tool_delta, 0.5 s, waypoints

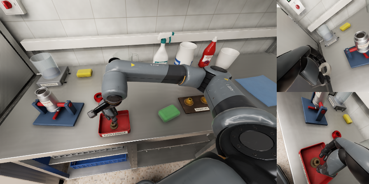R -117 445 268, 17 97 -19, -65 25 71, 23, tips 16 25 124, 25 65 125, 6 64 125, -14 58 121. L -571 280 218, 1 100 -2, 27 -2 -96, 37, tips 17 -18 123, 26 -73 125, 6 -71 125, -14 -43 56. Base. Head -24 46. Camera 512, 0 72 70, 100 0 0

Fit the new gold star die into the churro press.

R404468456494505522528t500488500i501515500m500516500r498521500 L500500500500500500485t501488498i500506499m500507498r500500500 B500500500 E501500
